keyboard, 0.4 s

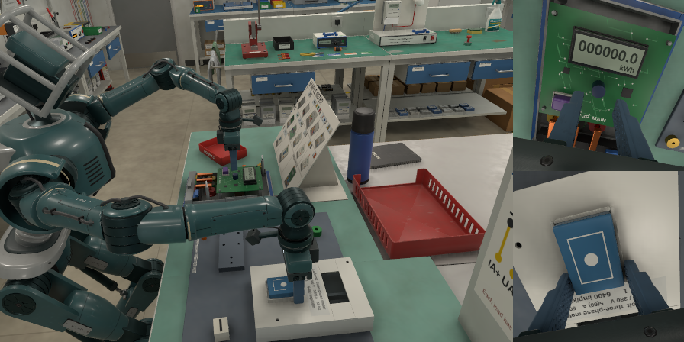R 55 640 597, 2 100 1, -8 0 100, 55. L -99 599 1077, 0 100 0, 7 0 -100, 33. Base. Camera 710, -2 51 86, 100 5 0

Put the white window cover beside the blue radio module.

R> f3 z15 L> f6
